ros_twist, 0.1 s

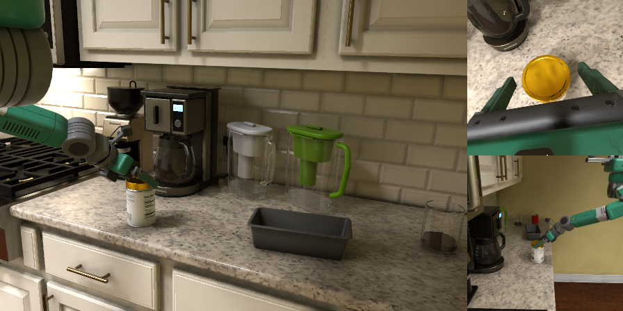R 523 194 129, 76 -16 -63, -21 -98 0, 108. Camera -300 -469 454, 88 41 -24, 42 -91 3

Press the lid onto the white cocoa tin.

twist: {linear: {x: -0.025, y: 0.000, z: 0.069}, angular: {x: 0.00, y: 0.00, z: 0.00}}
gripper: {position: 0.108}
